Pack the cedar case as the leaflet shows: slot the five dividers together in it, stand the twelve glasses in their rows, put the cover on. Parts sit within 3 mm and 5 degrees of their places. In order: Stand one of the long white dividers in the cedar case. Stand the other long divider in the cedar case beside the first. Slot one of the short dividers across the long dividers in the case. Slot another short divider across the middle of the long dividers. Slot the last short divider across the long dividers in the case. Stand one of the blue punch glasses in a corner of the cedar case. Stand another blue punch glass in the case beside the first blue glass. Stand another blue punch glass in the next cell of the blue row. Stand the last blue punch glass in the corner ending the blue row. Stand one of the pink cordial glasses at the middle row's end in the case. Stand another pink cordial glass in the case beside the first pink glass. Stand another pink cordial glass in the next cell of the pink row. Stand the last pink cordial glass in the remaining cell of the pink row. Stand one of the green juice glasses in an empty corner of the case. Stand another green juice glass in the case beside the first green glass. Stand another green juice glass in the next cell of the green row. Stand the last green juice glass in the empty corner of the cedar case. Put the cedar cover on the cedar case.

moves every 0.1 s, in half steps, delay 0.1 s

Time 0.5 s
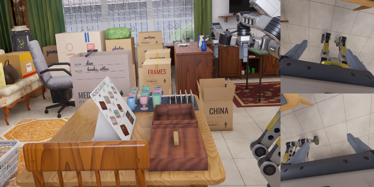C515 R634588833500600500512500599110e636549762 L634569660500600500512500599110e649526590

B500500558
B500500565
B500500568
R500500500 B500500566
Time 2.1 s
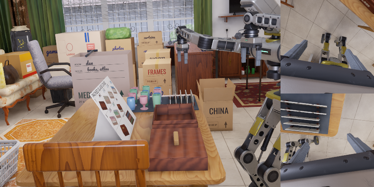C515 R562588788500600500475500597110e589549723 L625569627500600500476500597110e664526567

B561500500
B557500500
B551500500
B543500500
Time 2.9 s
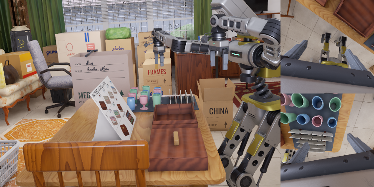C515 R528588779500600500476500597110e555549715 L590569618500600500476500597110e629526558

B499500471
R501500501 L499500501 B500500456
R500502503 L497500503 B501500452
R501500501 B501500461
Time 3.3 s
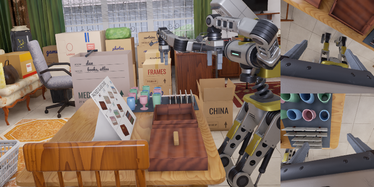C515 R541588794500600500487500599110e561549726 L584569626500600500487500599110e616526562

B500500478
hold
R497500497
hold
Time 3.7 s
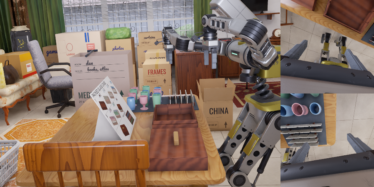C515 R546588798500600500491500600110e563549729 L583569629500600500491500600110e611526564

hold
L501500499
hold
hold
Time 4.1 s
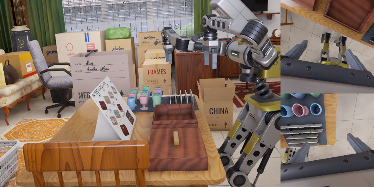C515 R546588797500600500491500600110e563549729 L583569628500600500491500600110e612527563

L500500497
R500504494500506500500 L496506482
R499510487500514500500e502494484 L492512460
R496516479500524500500e504490472 L488520432
R496520473500530500500e502500468 L485524412
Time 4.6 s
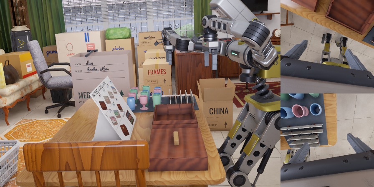C515 R546589796500600500498500600110e563548726 L581571622500600500491500600110e616532558

R498524469500534500500 L484526402500502500500
R498526469500536500500 L484528399
R496526470500536500500 L483528398
R496524470500536500460 L481530396
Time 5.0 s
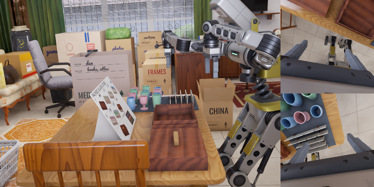C515 R545595789500600500525500597110e563551719 L578577601500600501492499600110e627544550

R498524469500536500460 L481530396
R497526467500534500460 L481528396497502500500
R497526467500534500460 L481528396
R498526469500536500472 L483528398
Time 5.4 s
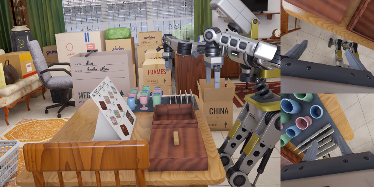C515 R545600782500600500550500587037e564555712 L574583578500600500493500600110e636552546

R496524470500536500500 L484526402e521512496
R496526470500536500500 L482524409499502501500e514506498
R497526467500536500500 L485518429
R497524467500536500500 L491514453
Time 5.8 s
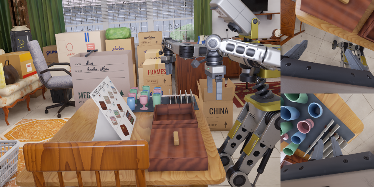C515 R544606775500600501572500569024e566559706 L571589557500600500494500600110e639555546

R498524469499536501500 L495506477
R496526470499536501500
R498526472500534500500
R500518480500524500500
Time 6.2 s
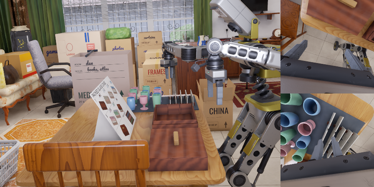C515 R543612768500600500588500547024e568562700 L570590553500600500494500600110e639555546

R500506492
R500502497
hold
hold
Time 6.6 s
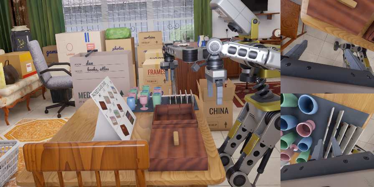C515 R543613766500600500591500541024e568563699 L570590553500600500494500600110e639555546

R500488500
R500478500
R500476500
R500480500
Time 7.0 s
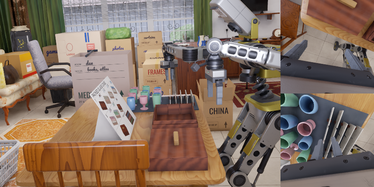C515 R543610766500600500591500541024e568561699 L570590553500600500494500600110e639555546

hold
hold
R500500500
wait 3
R500498503501498499500
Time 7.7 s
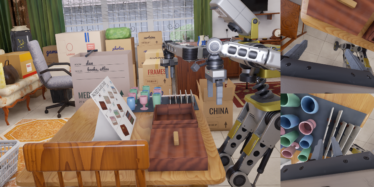C515 R543608766500600500591500541024e568560699 L570590553500600500494500600110e639555546

R500496506501496499500
R498494510504492499500e497510506
R498492513507488499500e500518503
R498490513509486497500e500514500
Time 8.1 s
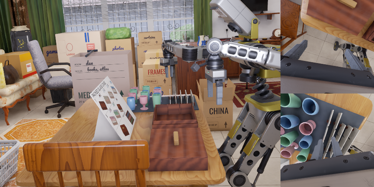C515 R543607768501600503589498546024e568562699 L570590553500600500494500600110e639555546

R498486516509484497500e498512504
R500486517510480496500e498514504
R498484518511478495500e498514504
R497480520514476492500e500520503
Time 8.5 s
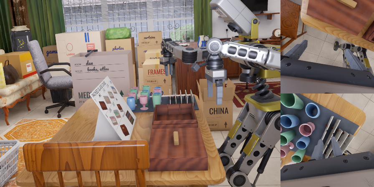C515 R543604772503599511581491558024e568565700 L570591553500600500494500600110e639555546

R497478520516472490500e498520507
R497478520516470490500e501522501
R495476518517466486500e501528504
R492472518519464485500e500526508
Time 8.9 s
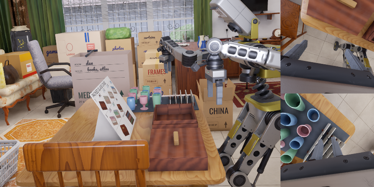C515 R542599776507597525564477573024e568570701 L570590553500600500494500600110e639555546

R493470515519462482500e501528507
R493468513520460478500e503530506
R490466510520458475500e504534507
R487466507522456471500e505538509
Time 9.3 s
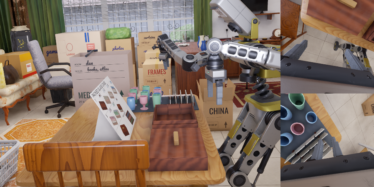C515 R540591779511590542534457583024e568577703 L570590553500600500494500600110e639555546

R487466501523456467500e507538507
R486466497524454464500e508538506
R483468491522452460500e510540507
R481470483522452454500e511540509
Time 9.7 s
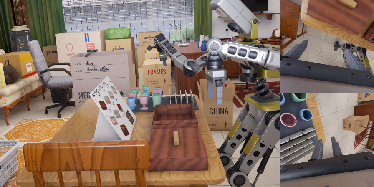C515 R537584778516577562490439578024e570585705 L570590553500600500494500600110e639555546

R479472475524454450500e514542509
R478476468525454445500e517546509
R477484461526454440500e520548509
R477488453526456434500e522546509
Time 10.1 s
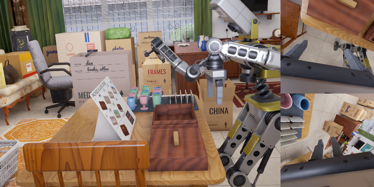C515 R532579771518555581439441553024e573595707 L570590553500600500494500600110e639555546

R477492447529458431500e524546510
R479492446531464431500e525546515
R484482454537472437500e521544527
R491460473545480449500e514538544
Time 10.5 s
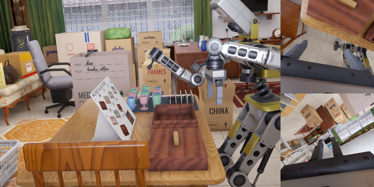C515 R527576760514524596406473521024e578604710 L570591553500600500494500600110e639555546

R496434487553486463500e508532564
R500416492562492472500e505526581
R503416483567496475500e506520591
R505428468569498473500e510516595
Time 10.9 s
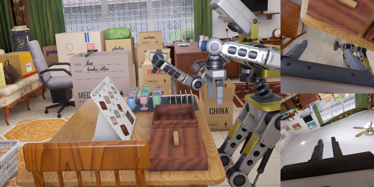C515 R527559756508476597400492506024e580610727 L570590553500600500494500600110e639555546

R505446453570500472500e516512598
R504466441571502471500e520506600
R502488432573504466500e524500598
R503510428574506465500e532494600
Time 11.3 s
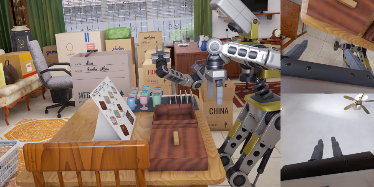C515 R528552743497429570401512508024e584612748 L570590553500600500494500600110e639555546

R507522429580508471500e536484601
R510520432591508482500e537474600
R507512432602506494500e539462599
R500514431612508496500e540454594
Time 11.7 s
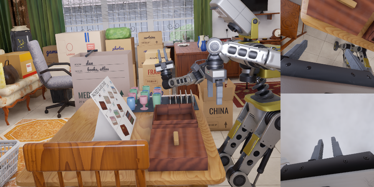C515 R530556728487401510404516525024e592607770 L570590553500600500494500600110e639555546

R487530435613518491500e545452585
R472550450605532488500e545456570
R458566471596544491500e544460558
R451574492592550495500e541462549
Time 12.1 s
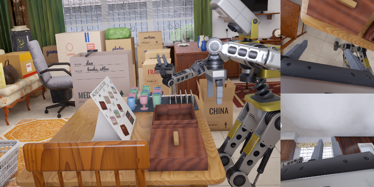C515 R525567717472424441414492550024e601597786 L570590553500600500494500600110e639555546

R446578513592556501500e540458545
R451576527596556511500e539452543
R481550518594540532500
R530508477579506554500
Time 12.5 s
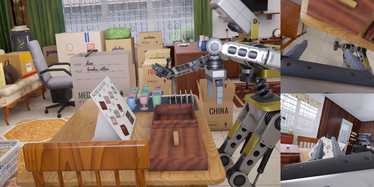C515 R516582720450471418441443556024e609587795 L570590553500600500494500600110e639555546

R574480438558472561500e494452514
R598480429544454555500e484458507
R606494440538450549500e489462505
R607510456538448546500e489468503
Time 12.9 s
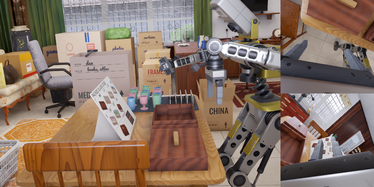C515 R535579707484491402465407514024e607578797 L570590553500600500494500600110e639555546

R601522473539448543500e489464503
R595532490539450538500e491466503
R588536505537452533500e498472504
R579542519539456532500e501472504
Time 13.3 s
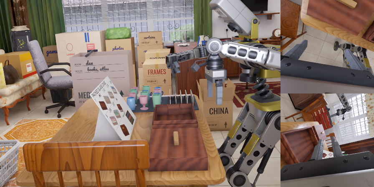C515 R556586704519520404497402479024e606571798 L570590553500600500494500600110e639555546

R569546529539458529500e501472504
R558546538538460528500e500474503
R547546549538460528500e499476501
R530546557537462531500e499478501
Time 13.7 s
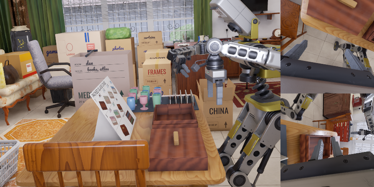C515 R569596713537552423528415456024e606565798 L570590553500600500494500600110e639555546

R506548561534464536500e497482500
R486546560532464542500e494486500
R469538557527464543500e489490497
R460532554523464542500e492492494
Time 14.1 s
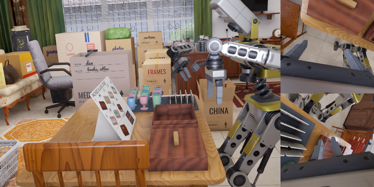C515 R567606726534579449564441451024e605562798 L570590553500600500494500600110e639555546

R456526553522466537500e493488496
R455520551522468534500e490488496
R454514547520470530500e489490494
R456510544521472527500e489492494
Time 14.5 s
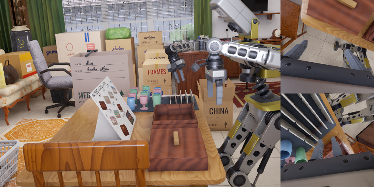C515 R557610737521593470587468463024e603559797 L570590553500600500494500600110e639555546

R461506543519474523500e494494497
R464502540518476522500e494496497
R467500535518478519500e494494497
R472500532517480515500e493492496
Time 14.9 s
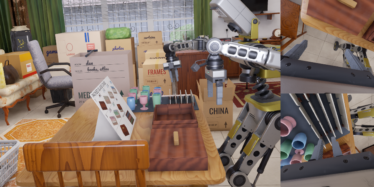C515 R549611746509599486597488477024e602558796 L570590553500600500494500600110e639555546

R475498529514482512500
R477496525512486510500
R481496521511490509500
R485496517508492506500
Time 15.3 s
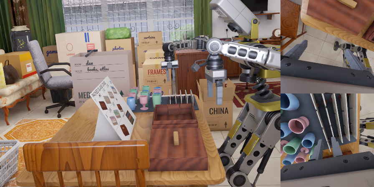C515 R544610752502600497599497488024e601557796 L570590553500600500494500600110e639555546

R490496512507492504500
R494498506
R497498503501498501500
hold
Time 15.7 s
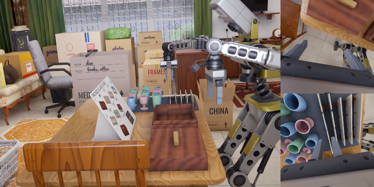C515 R542610753500600500600500492024e601557796 L570590553500600500494500600110e639555546

R500500500
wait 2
R500516500
R500532500
R503546500
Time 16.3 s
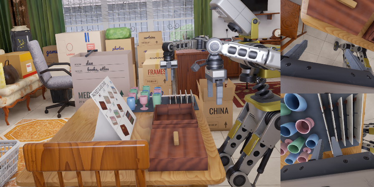C515 R542612754500600500600500492024e601558796 L570590553500600500494500600110e639555546

R503554500
R500548500
R497534500
R500516500
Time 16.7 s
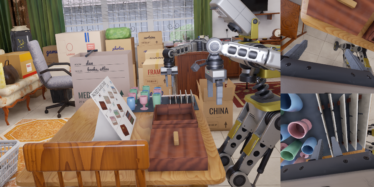C515 R542622754500600500600500492024e600561796 L570590553500600500494500600110e639555546

hold
hold
hold
R500520500
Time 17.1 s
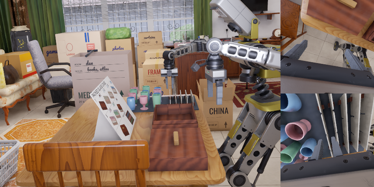C515 R542624753500600500600500492024e600561796 L570590553500600500494500600110e639555546

R499542501
R499558501e492508497
R500564500e493510496
R499556501e493514496
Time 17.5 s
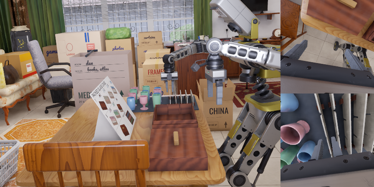C515 R542633754500600500600500492024e599563795 L570590553500600500494500600110e639555546

R500542503e494508497
R500522500
R500506500
hold
